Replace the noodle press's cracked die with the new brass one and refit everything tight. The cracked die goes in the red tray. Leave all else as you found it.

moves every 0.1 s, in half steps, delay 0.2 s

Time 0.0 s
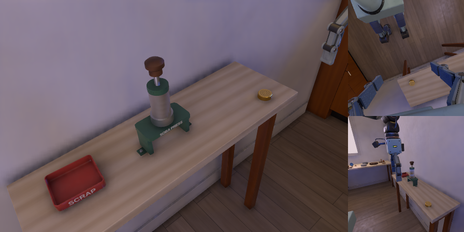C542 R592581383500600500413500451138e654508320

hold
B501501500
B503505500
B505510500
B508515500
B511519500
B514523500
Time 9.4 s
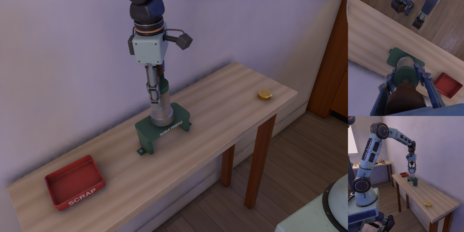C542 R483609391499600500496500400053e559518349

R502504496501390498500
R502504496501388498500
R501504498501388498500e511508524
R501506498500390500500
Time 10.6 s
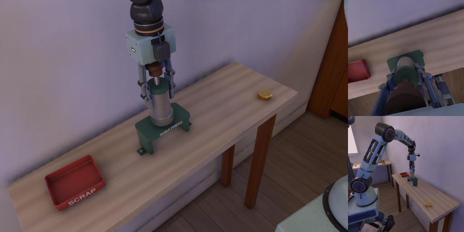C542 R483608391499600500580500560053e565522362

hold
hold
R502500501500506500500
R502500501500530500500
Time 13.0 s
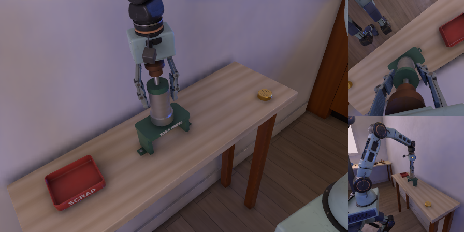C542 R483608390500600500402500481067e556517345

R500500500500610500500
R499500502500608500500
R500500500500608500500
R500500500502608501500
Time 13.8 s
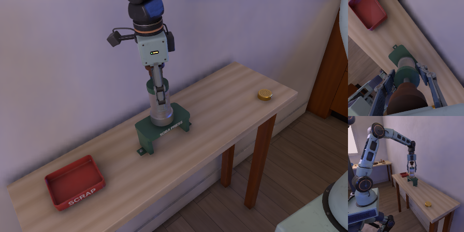C542 R483608390500600500490500599067e552517340

R500500500500566500500
R500500500500536500500
hold
hold
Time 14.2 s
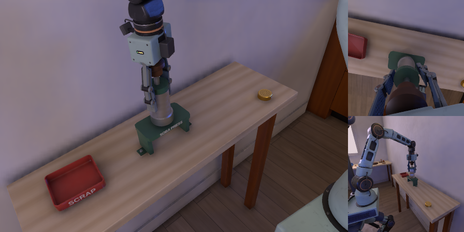C542 R483608390500600500547500588067e551517338

R500500500500500500460
R500500500500500500460
R500500500500498500460
R500500500500498500460
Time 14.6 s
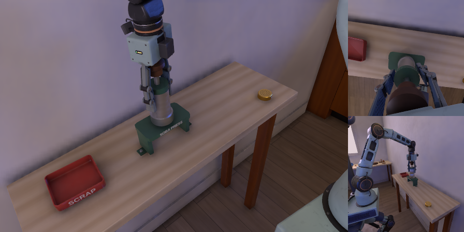C542 R483608390500600500549500587064e551517337

R499500497500500500490
R499500497500500500490
R499500497500500500490
hold
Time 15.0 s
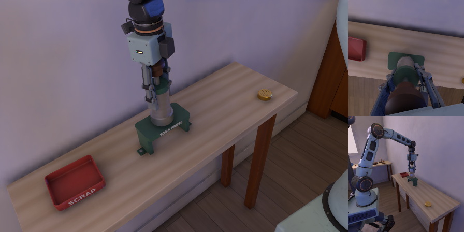C542 R483608391500600500549500587053e551517338

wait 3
R499500497500470500500
R499500497500436500500
R499500497500412500500
R499500497500398500500
R499500497500392500500
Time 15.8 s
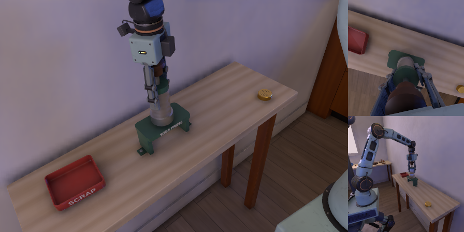C542 R483608391500600500528500596053e551517338

R499502497500388500500e512500518
R498502495500390500500
R498502495498388499500
R500502496498388499500
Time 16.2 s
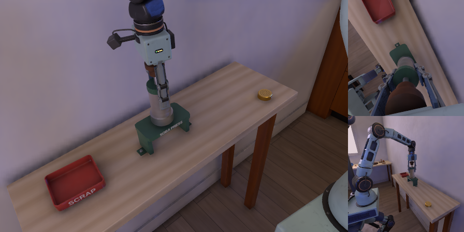C542 R483608391500600500452500588053e553517341

R500502496498390499500
R500502496498390499500
R500502496498388499500
R500502496498388499500
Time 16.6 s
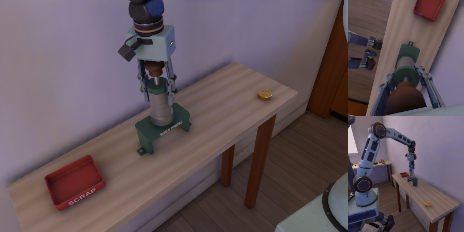C542 R483608391500600501403500524053e555517344

R500502496499390497500
R500504496499390497500
R500504496499388497500
R502504496499388497500
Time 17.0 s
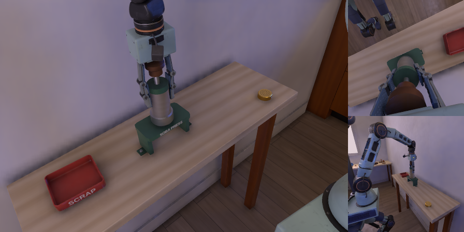C542 R483608391499600500417500444053e557517346

R502504496501388498500
R502504496501390498500
R502504496501390498500
R502504496501388498500
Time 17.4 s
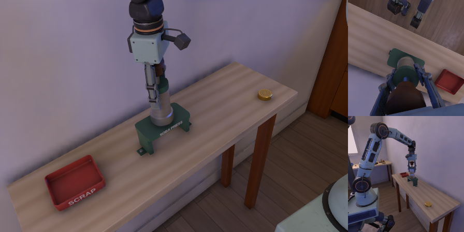C542 R483608391499600500486500401053e559518349

R502504496501390498500
R502506496500390500500e512506523
R501506498498388499500
R501506498498388499500
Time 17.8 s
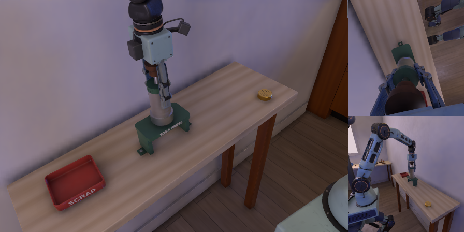C542 R483608391500600500563500423053e560519352

R501506498498390499500
R501506498498388499500
R501506498499392497500
R501506498499410497500
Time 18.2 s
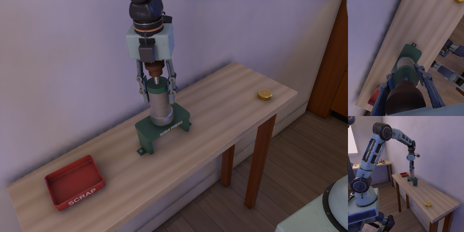C542 R483608390500600500600501494053e563520357

R499506497499432497500
R499504497498462499500
R499502497500486500514
hold
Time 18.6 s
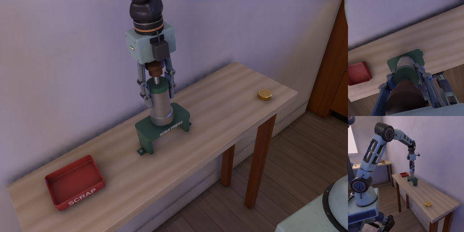C542 R483608391500600500582500558053e565522361

hold
hold
R500500500498504499500
R500500500498530499500
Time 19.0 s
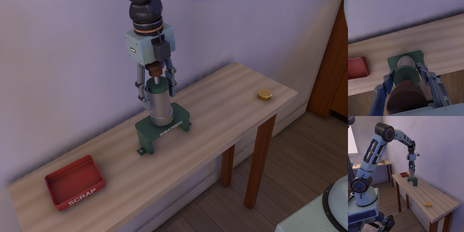C542 R483608390500600500578500562067e565522361

R499500502500560500500
R500498500502584501500
R500498500502600501500
R502500501500606500500
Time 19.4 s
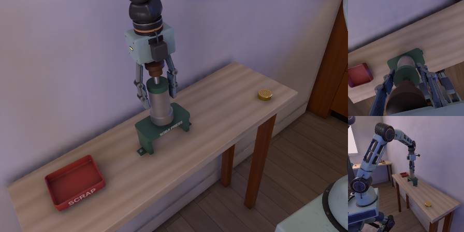C542 R483608390500600500590500543067e564521360

R500500500500610500500
R500500500500608500500
R500500500500608500500
R500500500500608500500
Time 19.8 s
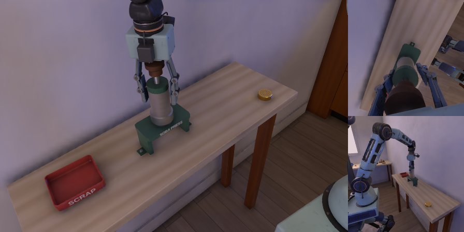C542 R483608390500600500594500466067e562519355

R498500499500608500500
R500500500500608500500
R500500500500610500500
R500500500500608500500
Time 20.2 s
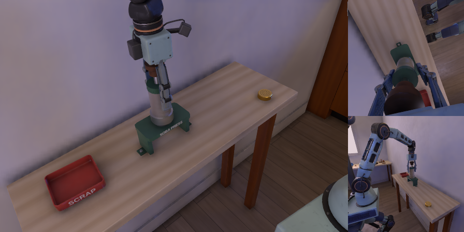C542 R483608390500600500539500408067e560518351

R500500500500608500500
R500500500500610500500
R500500500500610500500
R500500500500608500500
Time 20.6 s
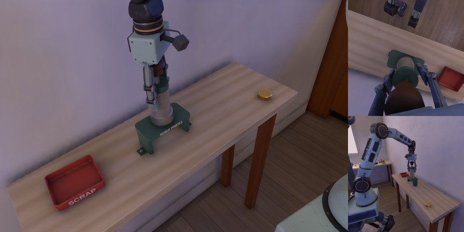C542 R483608390500600500459499409067e558518348

R502500501501608498500
R500500500500608500500
R498500499502604501500
R500498500500586500500
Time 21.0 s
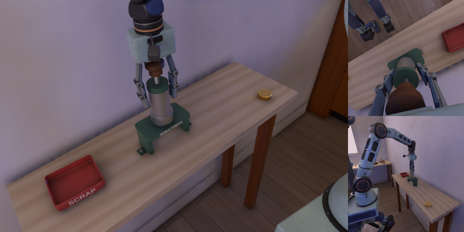C542 R483608390500600500405500469067e556517345

R500500500500566500500
R502500501500536500500
hold
R500500500
